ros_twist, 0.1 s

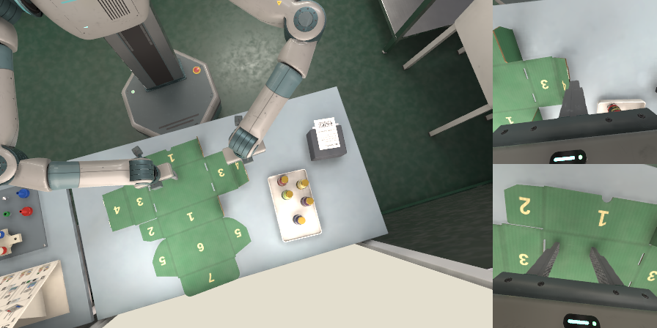R 591 -55 15, 1 0 -100, 0 100 0, 72. L 627 255 84, 0 -1 -100, 1 100 -1, 0. Base. Camera 798 202 1132, -14 5 -99, 34 94 0

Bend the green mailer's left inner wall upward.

right_twist: {linear: {x: 0.000, y: 0.000, z: 0.000}, angular: {x: 0.00, y: 0.00, z: 0.00}}
right_gripper: {position: 0.073}
left_twist: {linear: {x: -0.004, y: -0.116, z: -0.047}, angular: {x: -0.46, y: 0.00, z: -0.01}}
left_gripper: {position: 0.000}
cmd_vel: {linear: {x: 0.000, y: 0.000}, angular: {z: 0.00}}
